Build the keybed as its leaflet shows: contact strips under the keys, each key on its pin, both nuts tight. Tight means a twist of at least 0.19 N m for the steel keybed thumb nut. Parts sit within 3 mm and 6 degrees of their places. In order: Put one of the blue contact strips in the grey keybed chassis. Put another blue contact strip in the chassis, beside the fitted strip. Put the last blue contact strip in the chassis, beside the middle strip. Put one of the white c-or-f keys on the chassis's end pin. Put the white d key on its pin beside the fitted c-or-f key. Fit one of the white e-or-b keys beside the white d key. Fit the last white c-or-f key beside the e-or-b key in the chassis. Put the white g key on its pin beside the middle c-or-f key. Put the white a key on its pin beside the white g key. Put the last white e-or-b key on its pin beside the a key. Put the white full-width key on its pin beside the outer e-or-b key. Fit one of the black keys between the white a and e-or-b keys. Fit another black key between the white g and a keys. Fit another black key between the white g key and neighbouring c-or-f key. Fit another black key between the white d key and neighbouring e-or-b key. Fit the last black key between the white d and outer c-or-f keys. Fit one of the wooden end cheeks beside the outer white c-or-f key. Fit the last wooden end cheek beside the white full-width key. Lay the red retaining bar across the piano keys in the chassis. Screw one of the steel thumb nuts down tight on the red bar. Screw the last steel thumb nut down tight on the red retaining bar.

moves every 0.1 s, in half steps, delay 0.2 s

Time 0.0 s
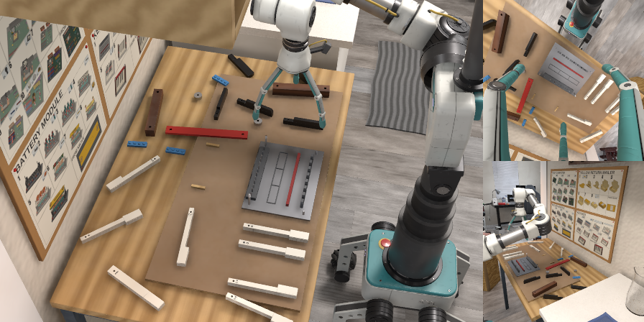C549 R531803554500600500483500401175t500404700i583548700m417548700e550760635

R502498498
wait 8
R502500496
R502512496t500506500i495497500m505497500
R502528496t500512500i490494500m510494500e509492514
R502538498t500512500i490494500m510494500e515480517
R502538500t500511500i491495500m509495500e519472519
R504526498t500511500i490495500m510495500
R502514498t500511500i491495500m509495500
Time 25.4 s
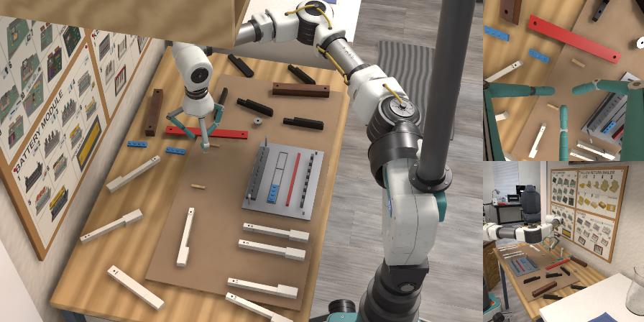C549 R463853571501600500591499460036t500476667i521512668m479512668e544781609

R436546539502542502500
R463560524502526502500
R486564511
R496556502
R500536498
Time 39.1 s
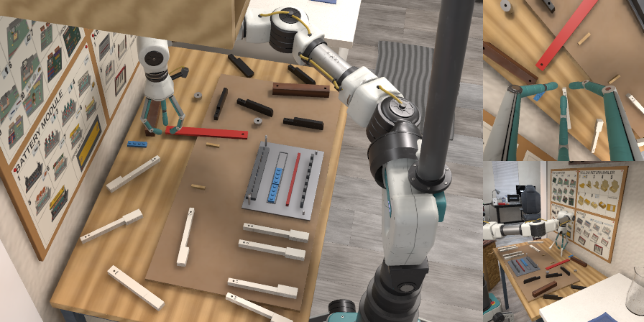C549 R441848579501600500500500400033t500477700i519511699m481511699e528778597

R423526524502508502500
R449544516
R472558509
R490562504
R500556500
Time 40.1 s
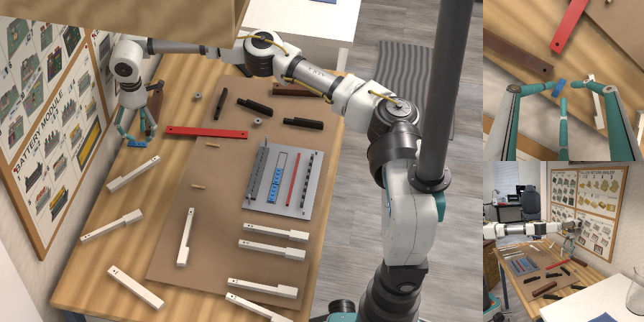C549 R425863584501600500491500400035t500476700i520512699m479512699e515785584

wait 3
R504496498
hold
hold
R498510498
R492524498
R488538499500498500500
R488542499
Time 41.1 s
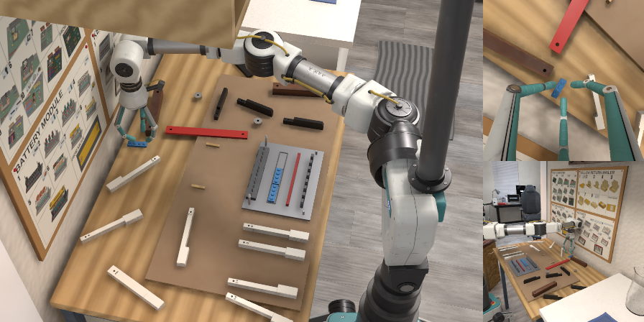C549 R424864584501600500491500400035t500476700i520512699m479512699e514786584

R494538498
R500530498500500502500
R502516498
R504506498
hold
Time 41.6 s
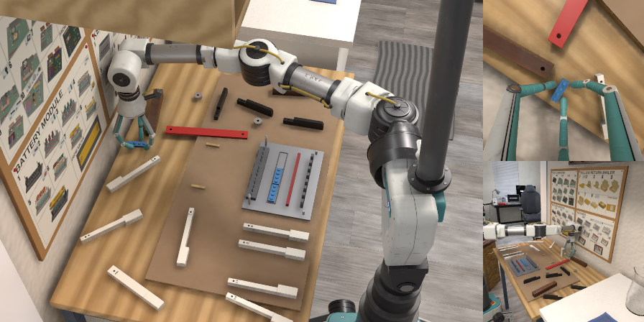C549 R422872584500600500492500400035t500476700i520512699m479512699e512791581

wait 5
Rm500500501
Rt500503500i498499500m502499500
Rt500505500i496498500m504498500
R504500498t500505500m504498500
Rt500505500i496498500m504498500
Rt500504500i496498500m504498500
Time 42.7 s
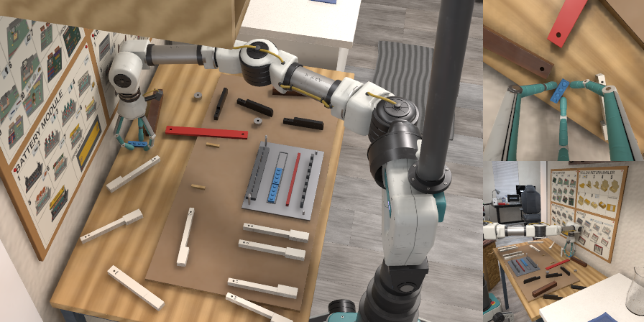C549 R422873584500600500492500400029t500480699i518510699m481511699e512791581

Rt500500499i501500500m504497500
Rt500502500i499499500m501499500
Rt500506498i494496498m505496498
R504494498t500508498i493495498m506496498
R508480496m506496498
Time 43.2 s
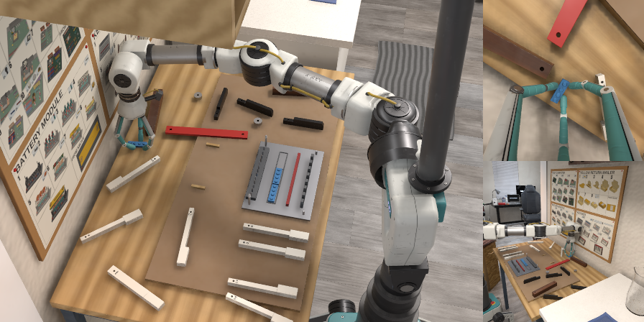C549 R422873584500600500492500400024t500482700i515510699m484510699e512791581

R514462493i498495499m503495499
R526440493
R534424490m501495499
R540412490
R547410488
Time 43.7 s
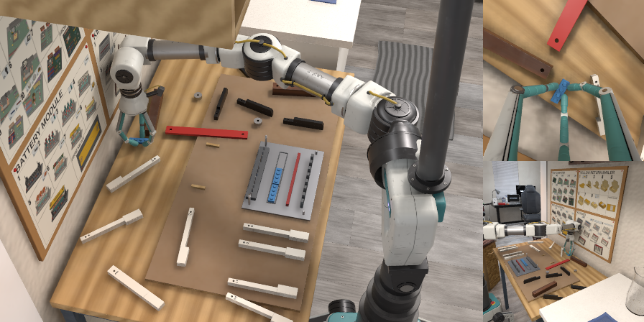C549 R425865583500600500492500400020t500482699i512509699m487509699e516786586

R569424485500498500500
R593446484500492498500i500495499m500495499
R615470482500476498500
R627486480498460498500
R633494478498448498500
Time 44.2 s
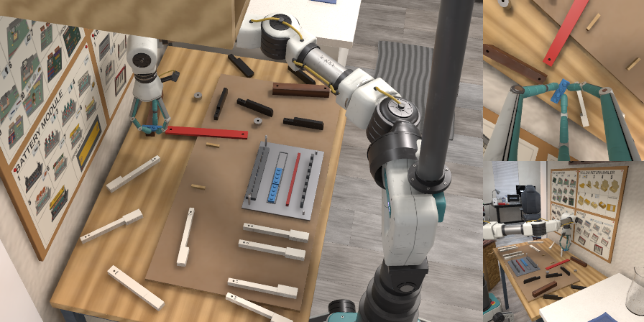C549 R441851581499600501497501400020t500482699i512509698m487509698e529780599

R635496476500442498500
R633498476500440498500i501495499m500495499
R633498476500440498500e598508547
R633498478498440498500
R633498476498438496500
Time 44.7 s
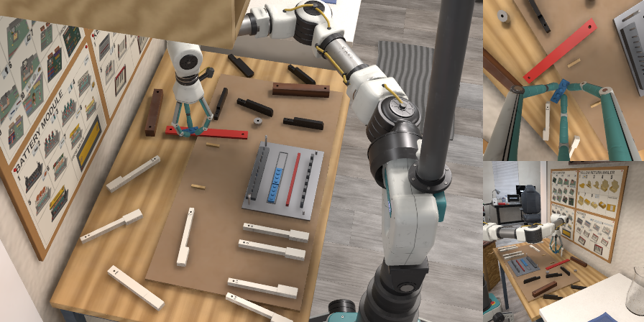C549 R469851577499600501537501407020t500482699i513509698m487509698e551782612

R633498476500438496500
R633498476500440496500
R633498478500440498500
R633498478500440498500
R633498478500440498500
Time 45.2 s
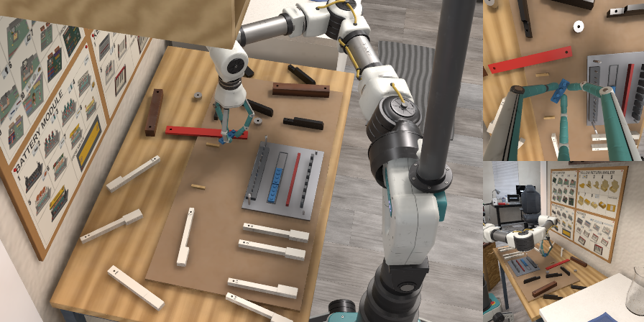C549 R497851572499600501574501432020t500482699i513508698m487509698e572785619

R631500478500440498500
R621512478500446498500e606528501
R607528481500452498500e596530497
R575548484500466498500
R544562490500480498500
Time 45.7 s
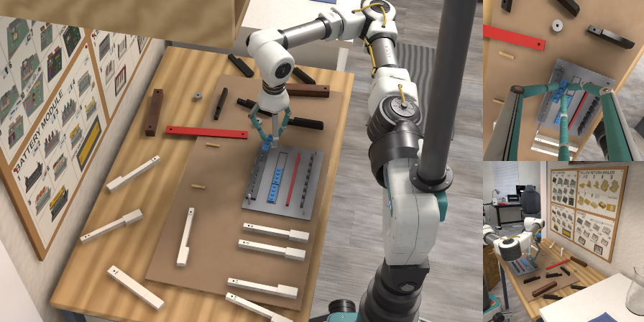C549 R524853568499600501595501469020t500482699i513508698m487509698e594790621

R520564495
R508558498
R504538498
hold
hold
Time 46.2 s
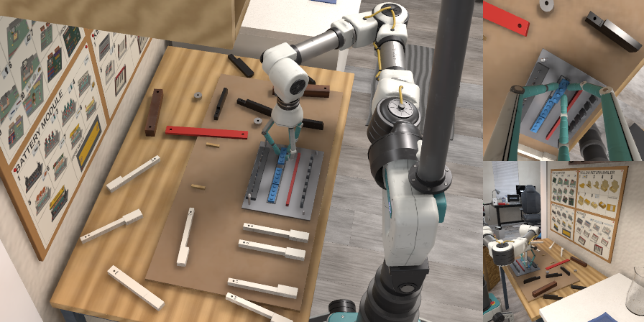C549 R530865567500600501597500477020t500482699i513508698m487509698e600792620

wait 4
R500498498
hold
hold
R500498498
hold
hold
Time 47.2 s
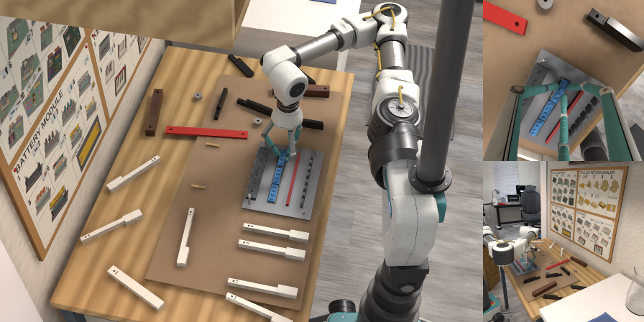C549 R529866567500600501597500477020t500482699i513508698m487509698e600792620

R502498498496502500500
R502498498494504500500
R502500498
R502502498
R500504496
R500504498t500506498i501497500m500496499
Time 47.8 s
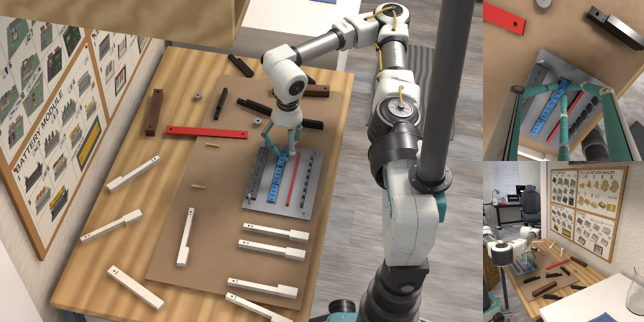C549 R529866567500600498597500476020t500482699i513508698m487509698e601792620

Rt500502500i500499500m500499500
Rt500499500i501500500m499500500
Rt500499500i501501500m499501500
Rt500498500i503501500m498501500
Rt500498500i503501500m497501500
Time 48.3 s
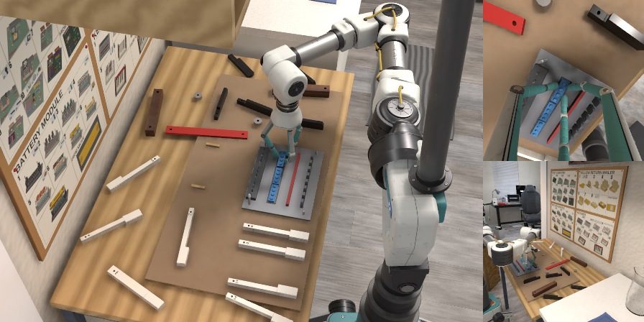C549 R529867567500600498597500476022t500480700i512509698m486510698e601792620

Rt500498499i504502500m497501500
hold
Rt500499500i503501501
Ri502501501
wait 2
R502476496
R502454492500498500500
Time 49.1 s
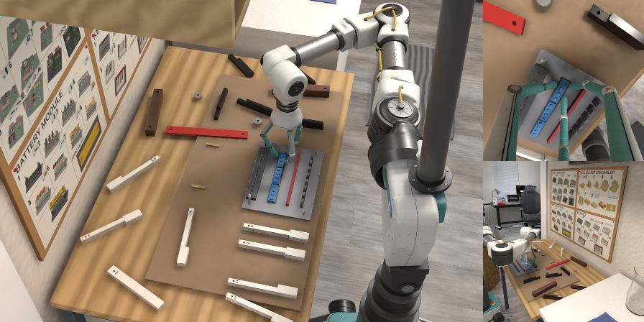C549 R529867567500600498597500476030t500477699i517511698m483511698e601792620

R499430474500490500500
R494424452500480500500t500502500i500499501m500499501
R488440424502468500500t500504499i498497500m502498500
R485464403502458500500t500502500i500499501m499499501
R485484391500454500500t500503499i497498499m503498499e380474496
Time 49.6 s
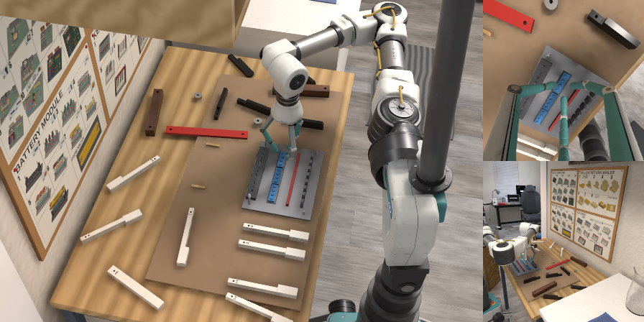C549 R528855561500600498599500485028t500479699i517510699m483510699e594790621

R485494387500452500500t500499501i501501501m499501501
R485496387500452502500i501501500
R485498387500450502500m498501501e366462468
R483498387500450500500e366458458
R483496387500450500500e367456446
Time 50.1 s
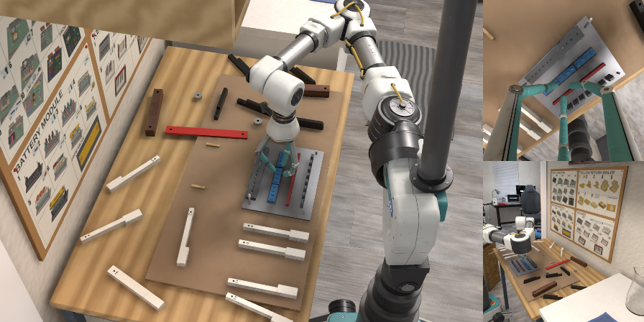C549 R525853540500600499599500517028t500479700i518510699m483510700e563785617

R485498387500452500500e371470438
R484498385498452500500e376474426
R485500387498452500500e384480419
R483498387498452500500e392486415
R485498387500452502500e398488409
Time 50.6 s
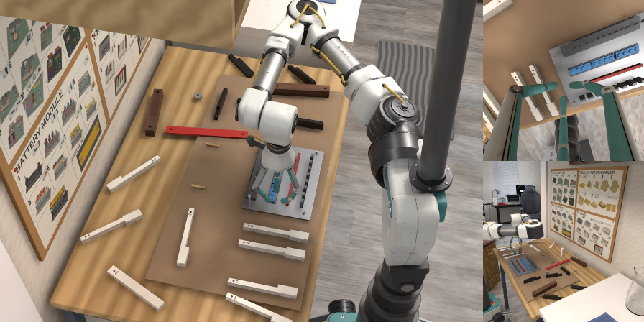C549 R521853516500600500586500551029t500479700i518510699m482510700e533776601

R485496387500452502500
R485498387500450502500
R485498387498450500500
R485498387498450500500
R485498387498452500500e441500397
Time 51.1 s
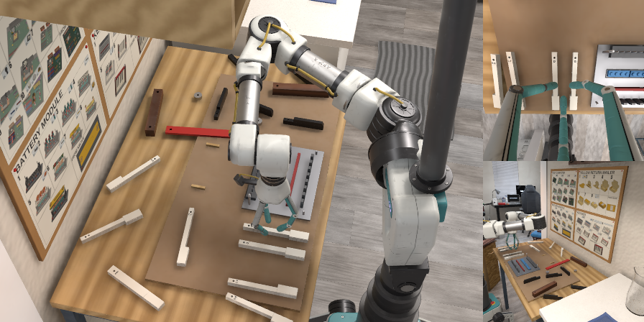C549 R517853490500600500559500581029t500479700i518510699m482510700e511774577

R485500387500452500500e447498392
R485504393500454502500
R490518414500462502500
R495532440498474502500
R498530468
